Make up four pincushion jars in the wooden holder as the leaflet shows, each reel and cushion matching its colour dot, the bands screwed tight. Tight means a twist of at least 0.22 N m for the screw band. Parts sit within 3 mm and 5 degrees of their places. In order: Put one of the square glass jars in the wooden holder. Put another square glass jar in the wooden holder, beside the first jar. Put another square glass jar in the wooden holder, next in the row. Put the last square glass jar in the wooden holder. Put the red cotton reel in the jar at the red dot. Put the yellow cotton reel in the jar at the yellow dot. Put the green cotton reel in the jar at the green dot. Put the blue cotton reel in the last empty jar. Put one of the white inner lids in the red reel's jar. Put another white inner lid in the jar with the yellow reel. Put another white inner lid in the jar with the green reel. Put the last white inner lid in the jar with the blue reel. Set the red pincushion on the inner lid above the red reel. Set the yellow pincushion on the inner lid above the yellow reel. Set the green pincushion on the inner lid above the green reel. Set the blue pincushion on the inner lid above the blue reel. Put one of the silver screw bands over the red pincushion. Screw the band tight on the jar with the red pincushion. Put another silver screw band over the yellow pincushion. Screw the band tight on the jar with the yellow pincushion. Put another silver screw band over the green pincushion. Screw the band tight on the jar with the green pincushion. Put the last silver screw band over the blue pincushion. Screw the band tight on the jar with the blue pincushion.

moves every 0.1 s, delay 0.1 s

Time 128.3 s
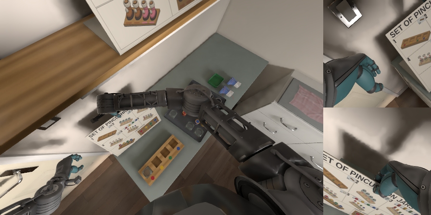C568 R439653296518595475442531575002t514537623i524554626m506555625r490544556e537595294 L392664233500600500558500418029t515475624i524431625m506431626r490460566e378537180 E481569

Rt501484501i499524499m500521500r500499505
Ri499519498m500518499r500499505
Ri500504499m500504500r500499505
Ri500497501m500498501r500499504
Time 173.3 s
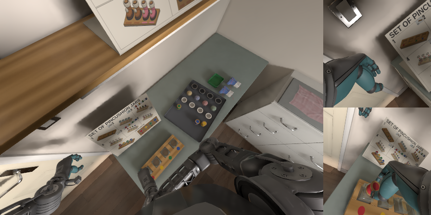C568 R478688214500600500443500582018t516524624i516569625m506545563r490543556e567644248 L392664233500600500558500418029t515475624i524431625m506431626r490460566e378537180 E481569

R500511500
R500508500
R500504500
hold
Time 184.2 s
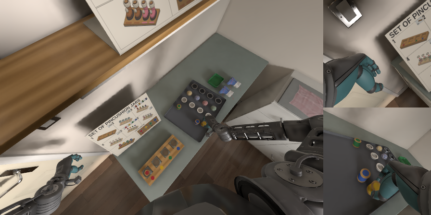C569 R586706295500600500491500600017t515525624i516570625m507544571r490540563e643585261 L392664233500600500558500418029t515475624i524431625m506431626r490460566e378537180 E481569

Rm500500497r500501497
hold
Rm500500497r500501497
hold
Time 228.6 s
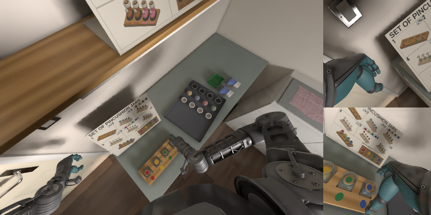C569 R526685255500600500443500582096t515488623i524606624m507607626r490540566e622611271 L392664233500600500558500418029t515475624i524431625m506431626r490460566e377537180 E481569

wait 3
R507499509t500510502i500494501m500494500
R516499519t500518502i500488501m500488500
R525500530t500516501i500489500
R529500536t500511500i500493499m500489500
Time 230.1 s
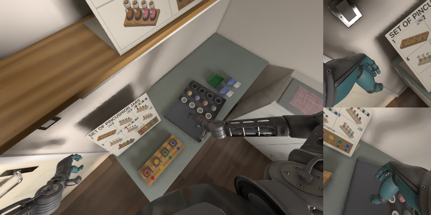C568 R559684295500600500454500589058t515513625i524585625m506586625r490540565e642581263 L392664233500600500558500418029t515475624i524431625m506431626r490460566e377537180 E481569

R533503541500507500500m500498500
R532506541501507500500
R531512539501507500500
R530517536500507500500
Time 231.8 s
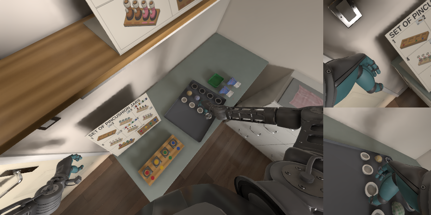C568 R584706325500600500474500596060t515510625i524584625m506584625r490540566e638586268 L392664233500600500558500418029t515475624i524431625m506431626r490460566e378537180 E481569

R500514500
R500509500
R501505500
hold
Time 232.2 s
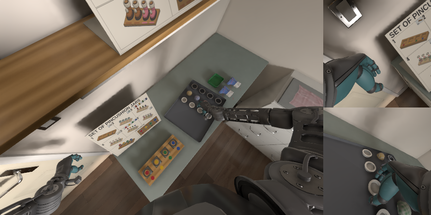C569 R584711325500600500474500596060t515510625i524584625m506584625r490540566e636590269 L392664233500600500558500418029t515475624i524431625m506431626r490460566e378537180 E481569

hold
Rt500504500i500495500m500495500
hold
Rt500504500i500495500m500495500
Rt500504500i500495500m500495500
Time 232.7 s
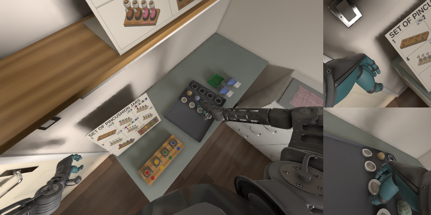C569 R584711325500600500474500596053t515512625i524581625m506581625r490540566e636591269 L392664233500600500558500418029t515475624i524431625m506431626r490460566e378537180 E481569

Rt500504500i500495500m500495500
Rt500504500i500495500m500495500
Rt500499500i500495500m500499500
Rt500502500i500499500m500499500
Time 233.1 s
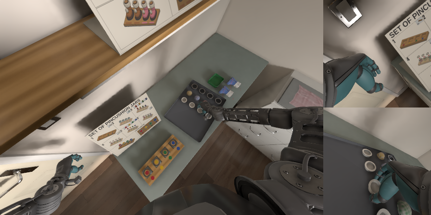C569 R584711325500600500474500596045t515515625i524575626m506576626r490540566e636591269 L392664233500600500558500418029t515475624i524431625m506431626r490460566e378537180 E481569

Rt500505499i500499499m500498499r500500498
Rt500507499r500500497
Ri500498499m500497499r500500497
Rr500500497
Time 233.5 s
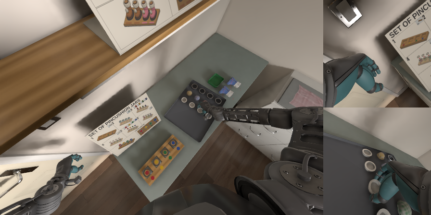C569 R584711325500600500474500596044t515516624i524575625m506575625r490540564e636591269 L392664233500600500558500418029t515475624i524431625m506431626r490460566e378537180 E481569

Ri499497500r500501498
hold
hold
hold
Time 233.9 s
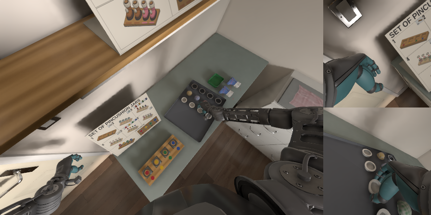C569 R584711325500600500474500597044t515516624i523575625m506575625r490541561e636591269 L392664233500600500558500418029t515475624i524431625m506431626r490460566e378537180 E481569

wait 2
R498487499
R496473496
R491463490
R483459482500499500500
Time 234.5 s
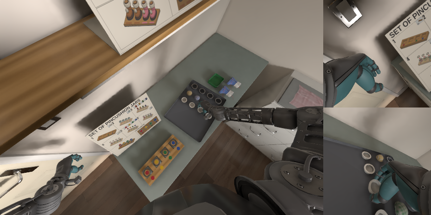C569 R583706324500600500474500597044t515516624i523574625m506575625r490541561e638587268 L392664233500600500558500418029t515475624i524431625m506431626r490460566e378537180 E481569

R475464473500498500500
R469472466500498500500
R464481462500498500500
R462488461500498500500
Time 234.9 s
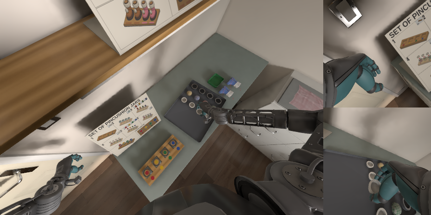C568 R573690313500600500472500596044t515516624i523574625m506575625r490541561e642580264 L392664233500600500558500418029t515475624i524431625m506431626r490460566e378537180 E481569

R462494460500498500500e491513510
R462498459500498500500
R461499460500498500500
R461501459499498500500
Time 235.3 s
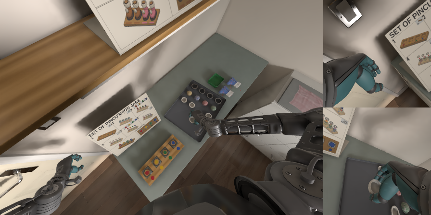C569 R556686296500600501469499595044t515516624i523574625m506575625r490541561e639585267 L392664233500600500558500418029t515475624i524431625m506431626r490460566e378537180 E481569

R462501460499498500500
R462501460500498500500e473535512
R461500459500498500500e469537511
R461500459500498500500e466539507
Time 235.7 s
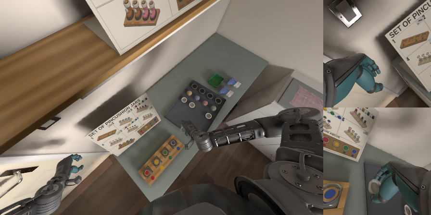C568 R540686278500600500467500594044t515516624i523574625m506575625r490541561e630599272 L392664233500600500558500418029t515475624i524431625m506431626r490460566e378537180 E481569

R462501459500498500500e463540502
R462501459500498499500e460540498
R461500459500498500500e457539494
R461501459499498500500e455537491
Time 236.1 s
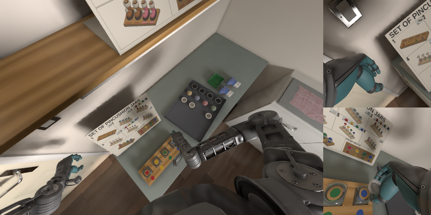C569 R523686261500600501464499593044t515516624i523574625m506575625r490541561e614616273 L392664233500600500558500418029t515475624i524431625m506431626r490460566e377537180 E481569

R462501460500498500500e454534487
R462500460500498500500e454531483
R462500459500498500500e453527479
R462501459500498500500e453524476
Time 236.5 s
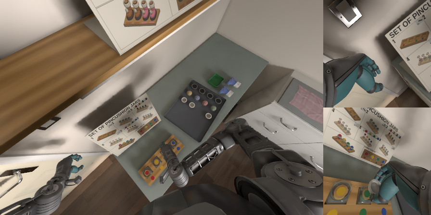C568 R506686243500600500462500592044t515516624i523574625m506575625r490541561e594632268 L392664233500600500558500418029t515475624i524431625m506431626r490460566e378537180 E481569

R462501459500498500500e454520473
R462502460e461519465
R464503462499498500500e473518453
R469504465e483515448
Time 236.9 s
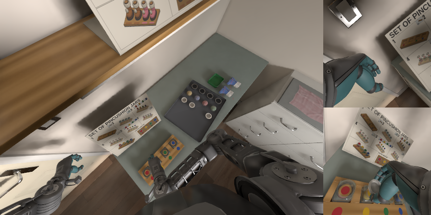C568 R489687226500600501459500591044t515516624i523574625m506575625r490541561e574641256 L392664233500600500558500418029t515475624i524431625m506431626r490460566e378537180 E481569

R477505474500499501500e490509457
R485506484e493504475
R493505494e496502490
R498502499500499500500
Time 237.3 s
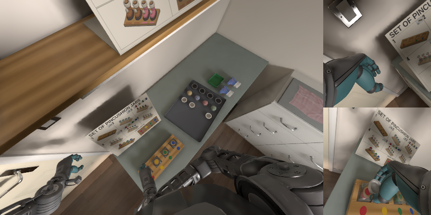C569 R478689214500600500458500591044t515516624i523574625m506575625r490541561e568646238 L392664233500600500558500418029t515475624i524431625m506431626r490460566e378537180 E481569

hold
hold
hold
R500502501495500498500
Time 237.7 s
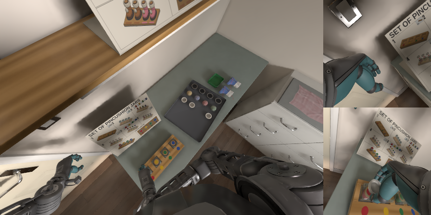C569 R478689214500600500457500590044t515516624i523574625m506575625r490541561e568646238 L392664233500600500558500418029t515475624i524431625m506431626r490460566e378537180 E481569

R500504501491501496500
R500505501491501496500
R500505501494500497500
R500505502
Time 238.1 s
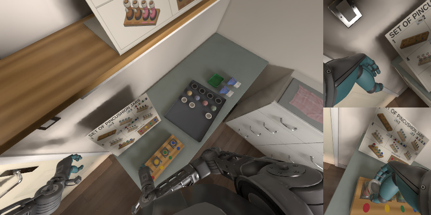C568 R478691213505599489458512590044t515516624i523574625m506575625r490541561e568646237 L392664233500600500558500418029t515475624i524431625m506431626r490460566e378537180 E481569

R500504501
R500503501
R500502501
R500502501503500502500
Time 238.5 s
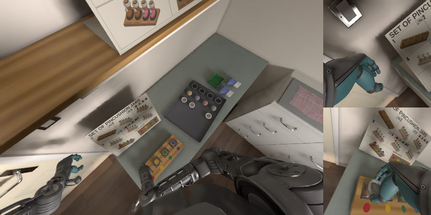C569 R478692214506599488458513590044t515516624i523574625m506575625r490541561e569646237 L392664233500600500558500418029t515475624i524431625m506431626r490460566e378537180 E481569

R500502500506500503500
R501502498508500504500
R501502497508500504500
R501502498505500502500
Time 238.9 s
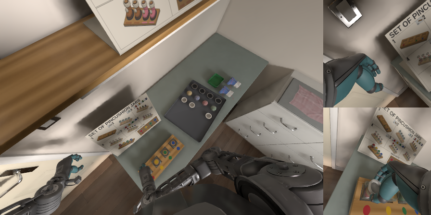C569 R478693214501600497458503591044t515516624i523574625m506575625r490541561e569646237 L392664233500600500558500418029t515475624i524431625m506431626r490460566e378537180 E481569

R500502499
hold
Rt501504500i500498500m500498500
Rt500501500i500499500m500499500
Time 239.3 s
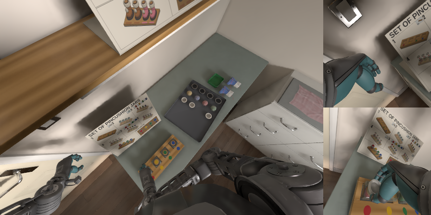C568 R478694214500600500458500591044t515516624i523574625m506575625r490541561e569646236 L392664233500600500558500418029t515475624i524431625m506431626r490460566e378537180 E481569

Rt500499500i500501500m500501500
Rt500497500i500503500m500503500
Rt500495500i500505500m500505500
Rt500495500i500507500m500507500r500499502
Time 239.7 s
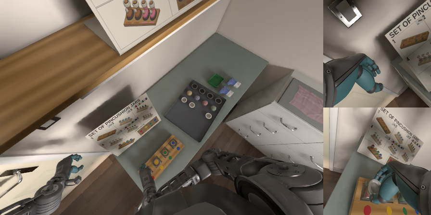C569 R478694214500600500458500591049t515513624i524577625m506577625r490541561e569646236 L392664233500600500558500418029t515475624i524431625m506431626r490460566e378537180 E481569

Rt500498500r500499503
Rr500499504
hold
Ri500501500
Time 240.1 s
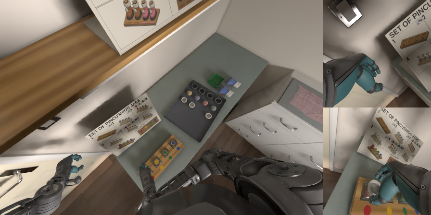C569 R478694214500600500458500591058t515510624i524583625m506583625r490540565e569646236 L392664233500600500558500418029t515475624i524431625m506431626r490460566e378537180 E481569

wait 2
R503490504t500499500i500501500m500501500e501499507
R507482510
R517484524500501500500
R526492536
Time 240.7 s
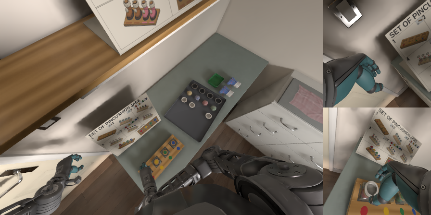C569 R479690216500600500458500591059t515510624i524584625m506584625r490540566e570646239 L392664233500600500558500418029t515475624i524431625m506431626r490460566e378537180 E481569

R532497544500502500500e537490529
R532499545500502500500e538487530
R532500544501502500500e538484527
R532500544501502500500e538482525
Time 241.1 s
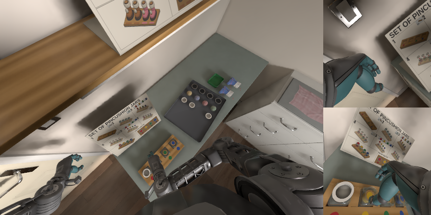C568 R492688233500600500460500592059t515510624i524584625m506584625r490540566e585642250 L392664233500600500558500418029t515475624i524431625m506431626r490460566e378537180 E481569

R532500544500502500500e538479523
R531500545500502500500e538476521
R532500545500502500500e537473518
R532500544500502500500e536471516
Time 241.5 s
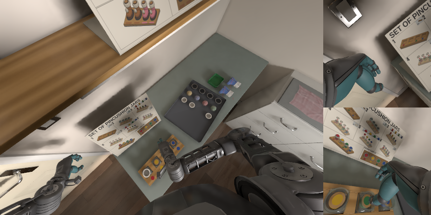C568 R506688252500600500463500593059t515510624i524584625m506584625r490540566e602632260 L392664233500600500558500418029t515475624i524431625m506431626r490460566e378537180 E481569

R532499544500502500500
R532499544
R532500545500502500500
R532500545
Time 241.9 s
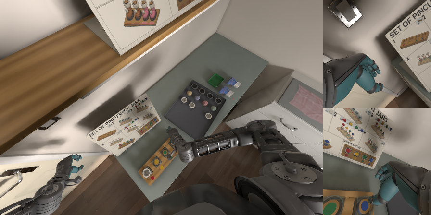C568 R520688271500600500465500594059t515510624i524584625m506584625r490540566e617619266 L392664233500600500558500418029t515475624i524431625m506431626r490460566e378537180 E481569

R532499545500502500500e524468507
R533499544500502500500e521468506
R532500544500502500500
R532500544500502500500
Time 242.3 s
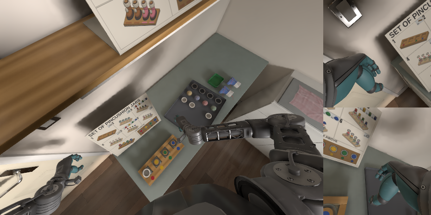C569 R534688291500600500467500595059t515510624i524584625m506584625r490540566e628605269 L392664233500600500558500418029t515475624i524431625m506431626r490460566e378537180 E481569

R532499545501502500500
R532499545501502500500
R532500544500502500500
R532501544500502500500
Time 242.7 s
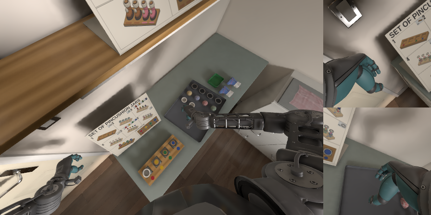C568 R549688310500600500470500595059t515510624i524584625m506584625r490540566e634595268 L392664233500600500558500418029t515475624i524431625m506431626r490460566e378537180 E481569

R532505543
R530510542500502500500
R526519536e494502507
R520526528501501500500
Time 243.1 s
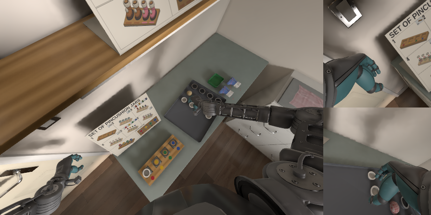C569 R562690329500600500473500596059t515510624i524584625m506584625r490540566e636591269 L392664233500600500558500418029t515475624i524431625m506431626r490460566e378537180 E481569

R512525516501501500500
R505521506500501500500
R501512502
hold
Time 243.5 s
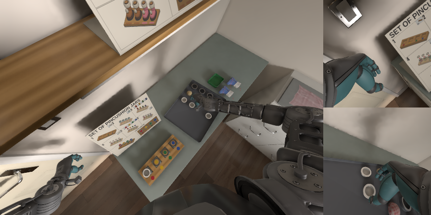C569 R568701337500600500474500597059t515510624i524584625m506584625r490540566e632595271 L392665233500600500558500418029t515475624i524431625m506431626r490460566e377537180 E481569

hold
hold
hold
R500507500
R500514500
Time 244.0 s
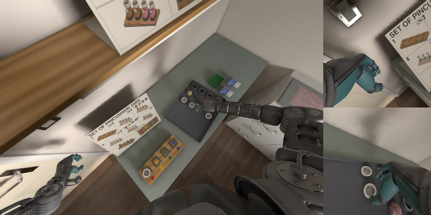C569 R568702337500600500474500597059t515510624i524584625m506584625r490540566e632596271 L392664233500600500558500418029t515475624i524431625m506431626r490460566e377537180 E481569

R500518500
R500517500
R500514499
R500509500
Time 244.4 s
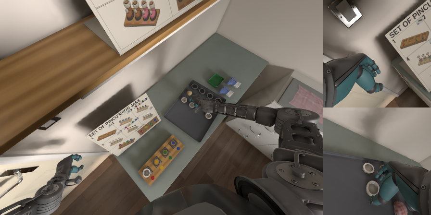C568 R568709337500600500474500597059t515510624i524584625m506584625r490540566e629601271 L392664233500600500558500418029t515475624i524431625m506431626r490460566e377537180 E481569

R500505500
R500501500
hold
Rt500505500i500495500m500495500
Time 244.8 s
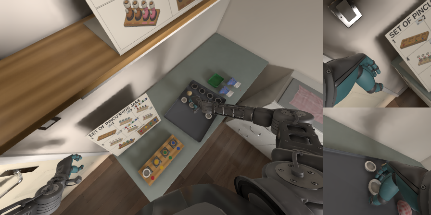C568 R568711337500600500474500597059t515510624i524584625m506584625r490540566e628602271 L392664233500600500558500418029t515475624i524431625m506431626r490460566e377537180 E481569

R500500500
Rt500505500i500495500m500495500
Rt500504500i500495500m500495500
Rt500504500i500495500m500495500
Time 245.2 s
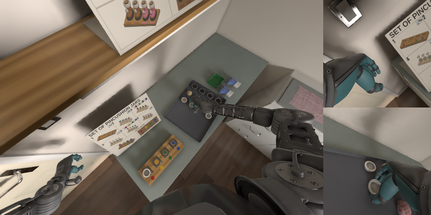C569 R568711337500600500474500597049t515515624i524579625m506579625r490540566e628602271 L392664233500600500558500418029t515475624i524431625m506431626r490460566e377537180 E481569

Rt500504500i500495500m500495500
Rt500499500i500499500m500499500
Rt500504499i500499499m500498499r500500499
Rt500505499m500499499r500501498
Rt500506499i500498500m500498499r500500497
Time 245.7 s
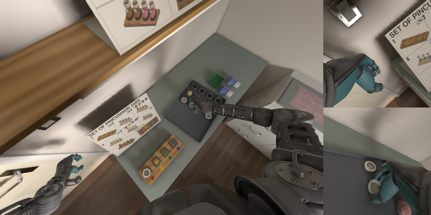C568 R568711337500600500474500597045t515515624i524575625m506575625r490540565e628602271 L392664233500600500558500418029t515475624i524431625m506431626r490460566e377537180 E481569

Rt500505500r500500497
Rt500504500r500501498
Rm500497500r500501498
hold
